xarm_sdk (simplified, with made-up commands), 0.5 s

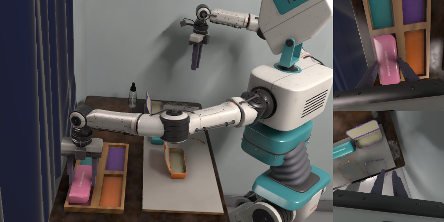R 555 -63 247, 0 0 -100, 34 -94 0, 24. L 366 691 52, 0 0 -100, -67 -74 0, 64. Base. Camera -542 1287 940, 60 -64 -48, -69 -71 10
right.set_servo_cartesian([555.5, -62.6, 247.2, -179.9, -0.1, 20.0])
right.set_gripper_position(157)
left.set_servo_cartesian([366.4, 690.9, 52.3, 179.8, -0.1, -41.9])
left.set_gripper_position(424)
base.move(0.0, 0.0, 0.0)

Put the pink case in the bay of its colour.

right.set_servo_cartesian([555.4, -62.6, 247.3, -179.9, -0.1, 20.0])
left.set_servo_cartesian([365.9, 691.7, 34.3, 179.9, -0.1, -41.9])
left.set_gripper_position(358)
base.move(0.3, 0.0, 0.0)
